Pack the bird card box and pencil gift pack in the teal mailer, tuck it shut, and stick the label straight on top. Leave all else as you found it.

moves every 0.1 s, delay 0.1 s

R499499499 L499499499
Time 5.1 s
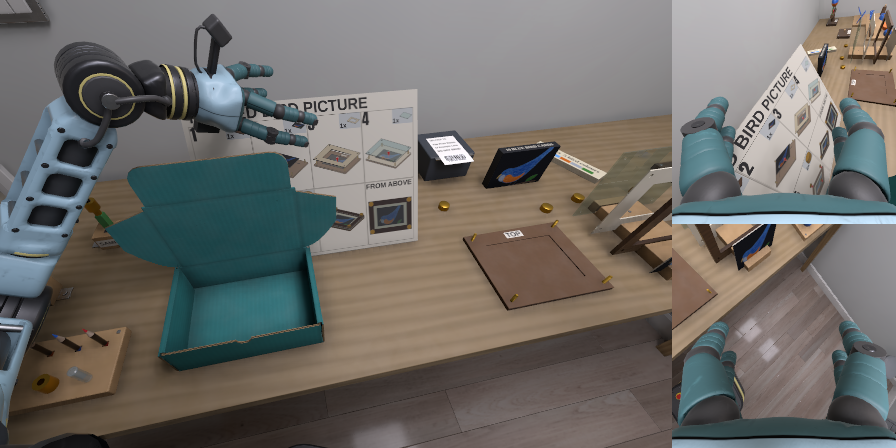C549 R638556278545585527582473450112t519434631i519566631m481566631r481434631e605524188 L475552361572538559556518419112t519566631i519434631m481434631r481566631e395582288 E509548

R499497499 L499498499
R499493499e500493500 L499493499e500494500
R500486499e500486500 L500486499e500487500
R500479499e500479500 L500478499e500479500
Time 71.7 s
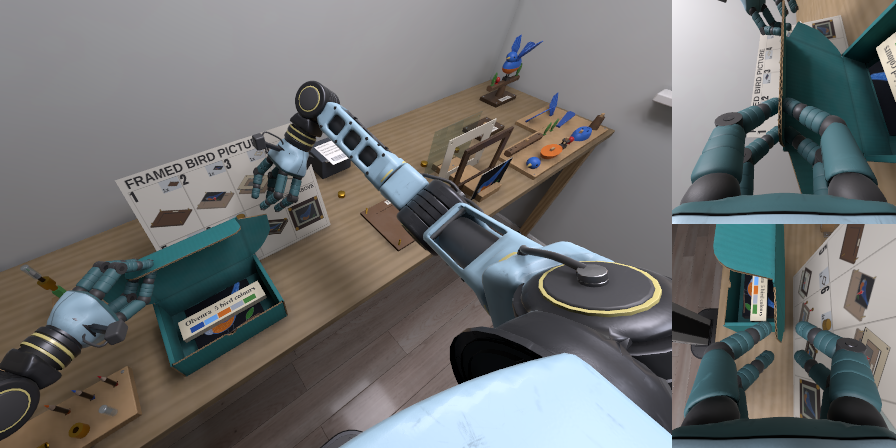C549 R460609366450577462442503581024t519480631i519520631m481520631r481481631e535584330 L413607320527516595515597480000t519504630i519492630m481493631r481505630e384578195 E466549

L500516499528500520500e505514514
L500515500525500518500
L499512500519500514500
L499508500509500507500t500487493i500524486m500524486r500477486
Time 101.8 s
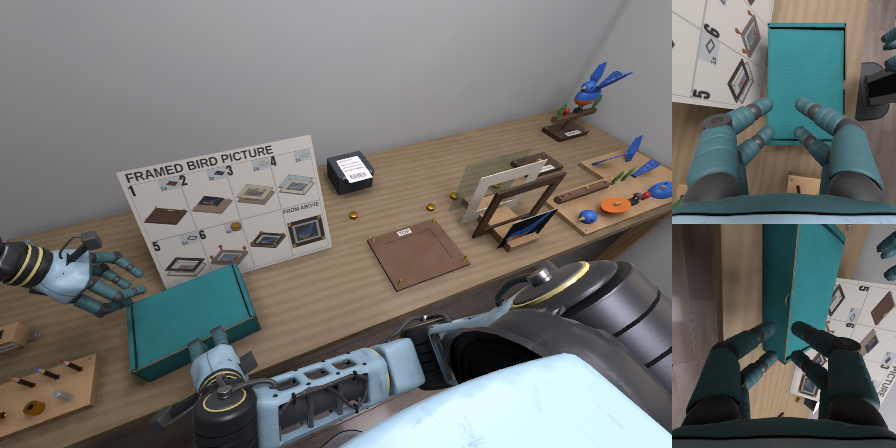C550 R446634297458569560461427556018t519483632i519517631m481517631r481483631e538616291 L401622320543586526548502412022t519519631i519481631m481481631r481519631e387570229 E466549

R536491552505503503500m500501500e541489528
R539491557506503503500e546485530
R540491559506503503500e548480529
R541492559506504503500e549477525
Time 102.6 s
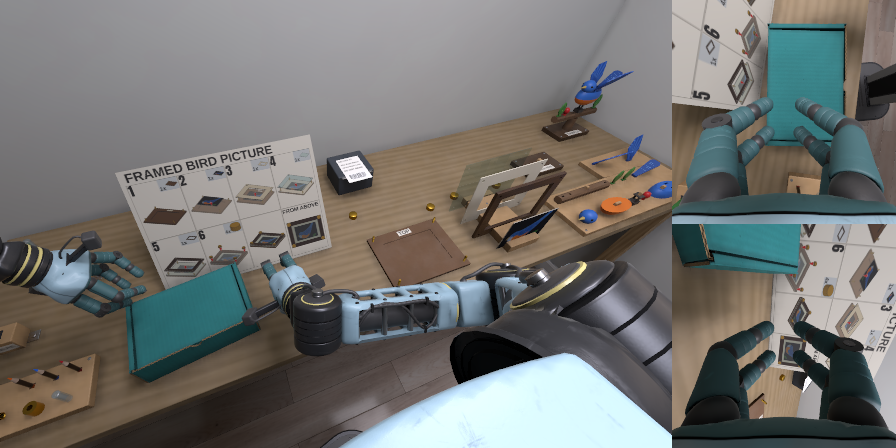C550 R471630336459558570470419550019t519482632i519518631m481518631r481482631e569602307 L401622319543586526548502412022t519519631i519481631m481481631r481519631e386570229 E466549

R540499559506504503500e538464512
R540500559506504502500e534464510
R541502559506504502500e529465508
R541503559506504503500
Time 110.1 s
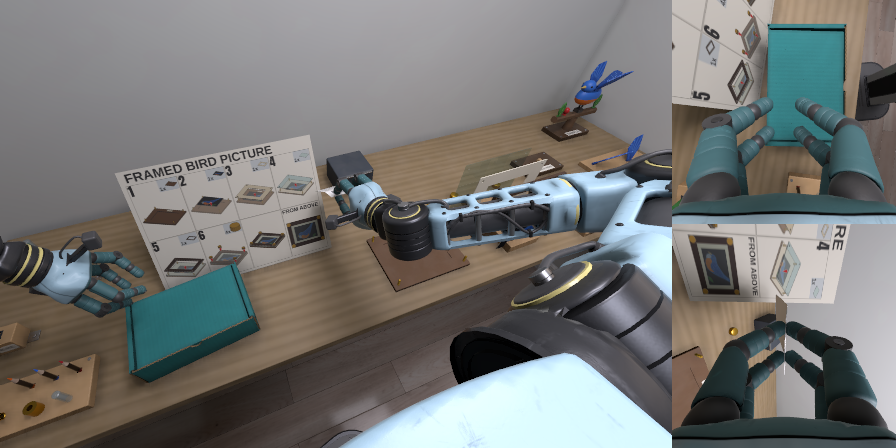C550 R498606363462543582481410539000t519495631i519509631m481508631r481494630e593563315 L401622319543587526548502412022t519519631i519481631m481481631r481519631e386570229 E466549

R446504450
R441505450498498500500
R436507450498498500500
R432509449498498499500e418565496
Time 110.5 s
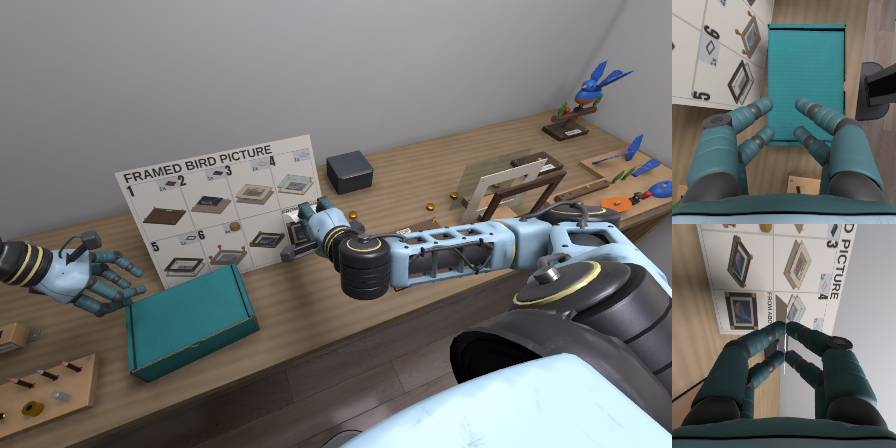C550 R479608346461545580480411541000t519495631i519509631m481508631r481494630e576588317 L401622319543587526548502412022t519519631i519481631m481481631r481519631e386570229 E466549

R427512449498498499500e412553490
R423513449498498499500e409541485
R421514450498498500500e410530479
R420515451498498500500e414520474
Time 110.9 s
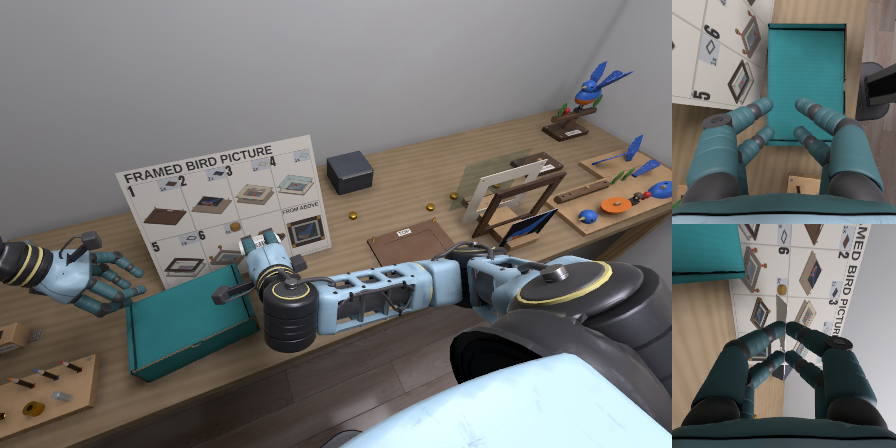C550 R458612332461547579478412542000t519495631i519509631m481508631r481494630e554602314 L401622319543587526548502412022t519519631i519481631m481481631r481519631e386570229 E466549

R421517454498498500500e419511471
R425517457498497500500e427503469
R439514466
R456510475498498500500
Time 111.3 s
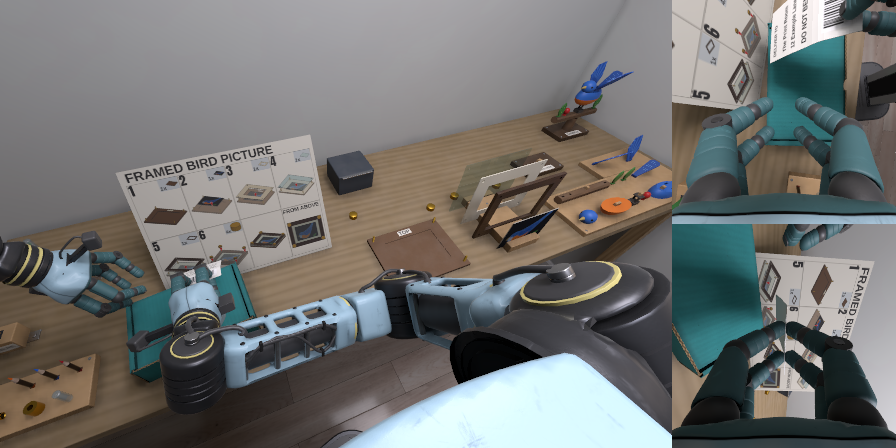C550 R432618317460549578476413543000t519495631i519509631m481508631r481494630e526607305 L401622319543586526548502412022t519519631i519481631m481481631r481519631e387570229 E466549

R475506486
hold
hold
hold
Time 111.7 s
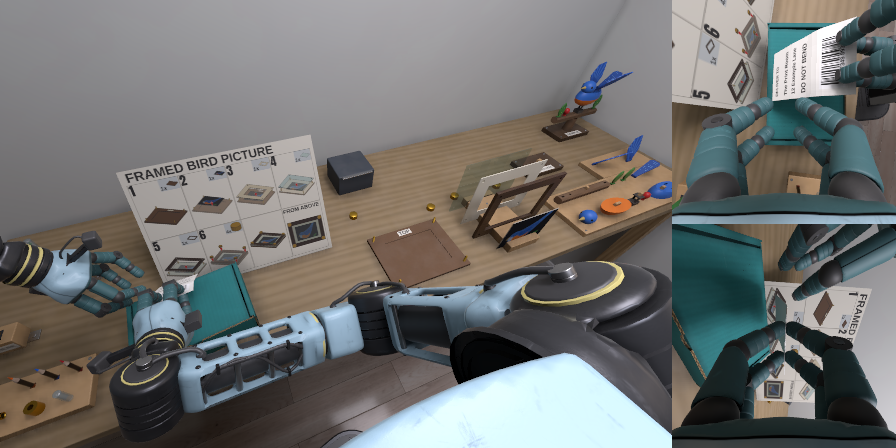C550 R423620312460550577476413544000t519495631i519509631m481508631r481494630e515606299 L401622319543586526548502412022t519519631i519481631m481481631r481519631e387570229 E466549

hold
hold
hold
Rt500504498i500494497
R502500501
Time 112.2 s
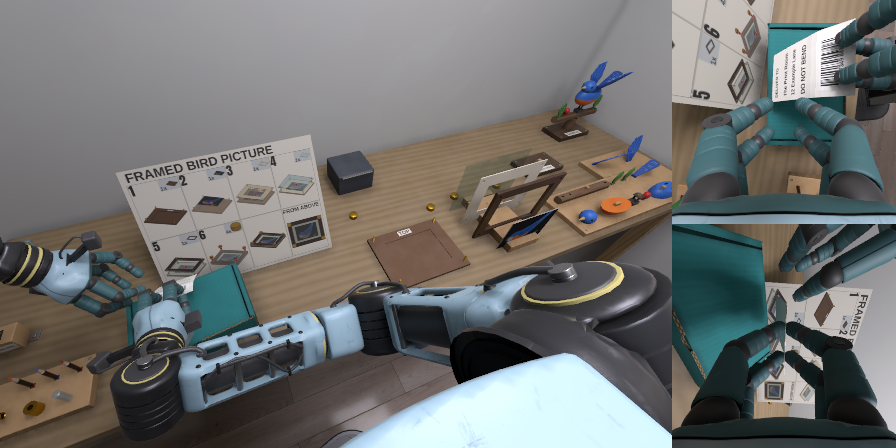C550 R423620312459550576476413544000t519496631i519509631m481508631r481494630e515606299 L401622319543586526548502412022t519519631i519481631m481481631r481519631e387570229 E466549

R502500502
hold
hold
hold
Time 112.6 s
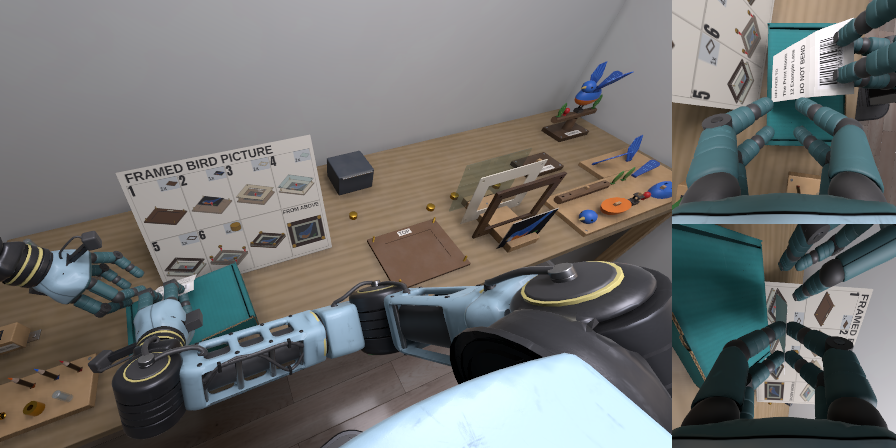C550 R423620313459550576476413544000t519496631i519509631m481508631r481494630e515606299 L401622319543586526548502412022t519519631i519481631m481481631r481519631e386570229 E466549

R502504499
R502509499 L502499500
R503516498 L506501502
R504522497 L510503505
R505524495 L518506509
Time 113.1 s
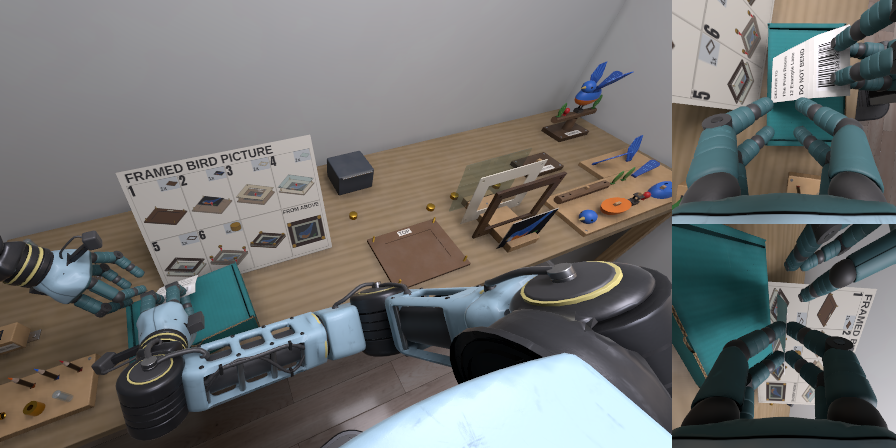C550 R423623313459550576476413544000t519496631i519509631m481508631r481494630e516607299 L401622320543586526548502412022t519519631i519481631m481481631r481519631e387570229 E466549

R506524494 L526509513
R506522492 L531512515500501500500
R506520491e504503497 L531515515
R505519492 L528518512
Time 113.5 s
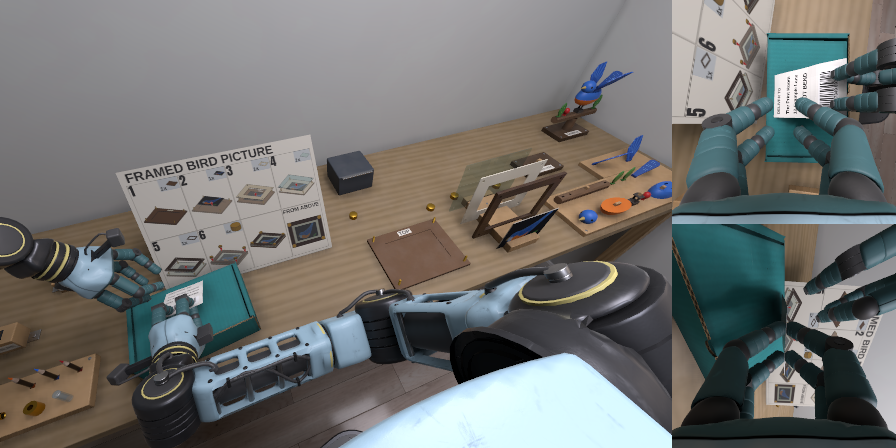C550 R425632310459550576476413544000t519496631i519509631m481508631r481494630e519609296 L409626324543586525548502412022t519519631i519481631m481481631r481519631e390572235 E466549

R505517493 L524520507
R504515494 L521521504
R503512495 L518522502
L514520500
